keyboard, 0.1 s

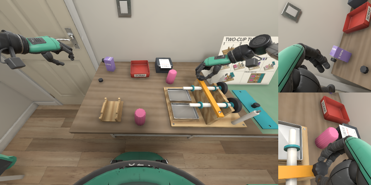R 360 357 397, -1 100 0, -86 0 52, 21, tips 14 29 124, 25 66 126, 6 64 125, -9 40 59, -21 40 53. L -349 252 397, -7 91 41, -69 25 -68, 32, tips 15 -23 124, 23 -70 125, 6 -70 125, -10 -40 66, -22 -39 59. Base. Head 0 46. Camera 493, 0 78 62, 100 0 0

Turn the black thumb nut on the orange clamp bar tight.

R> e10 x14
